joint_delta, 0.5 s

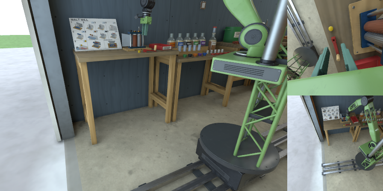R joints -7 35 106 9 37 -72, 824 113 937, 4 10 -99, 95 -31 0, 35. Torso joints 583. Base. Camera -192 1127 1018, 65 -65 -40, -70 -71 1

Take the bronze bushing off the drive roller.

R519507349435659537503 B500500500
